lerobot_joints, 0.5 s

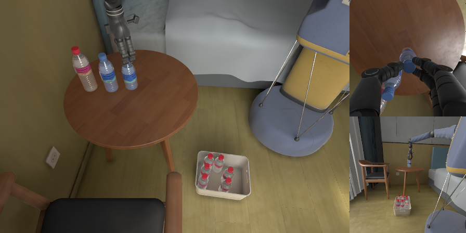R joints 120 50 -136 68 -76 28 34, 852 -654 791, 0 4 -100, 34 94 4, 18, tips 0 -20 176, 15 19 177, -15 22 178. Torso joints 445. Camera 1286 -2 1363, -46 -40 -79, -66 75 1
{"j1.pos": 120.2, "j2.pos": 49.5, "j3.pos": -135.9, "j4.pos": 68.2, "j5.pos": -75.8, "j6.pos": 27.5, "j7.pos": 34.3, "grip.pos": 12, "thumb_x.pos": 0.0, "thumb_y.pos": -20.1, "thumb_z.pos": 175.8, "index_x.pos": 15.2, "index_y.pos": 19.3, "index_z.pos": 177.3, "middle_x.pos": -15.2, "middle_y.pos": 21.7, "middle_z.pos": 177.5, "t1.pos": 444.7}

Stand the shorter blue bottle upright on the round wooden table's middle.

{"j1.pos": 119.3, "j2.pos": 50.0, "j3.pos": -135.4, "j4.pos": 68.8, "j5.pos": -74.8, "j6.pos": 26.4, "j7.pos": 34.9, "grip.pos": 2, "thumb_x.pos": 0.0, "thumb_y.pos": -1.9, "thumb_z.pos": 168.0, "index_x.pos": 15.2, "index_y.pos": 5.2, "index_z.pos": 172.0, "middle_x.pos": -15.2, "middle_y.pos": 5.1, "middle_z.pos": 171.3, "t1.pos": 444.9}
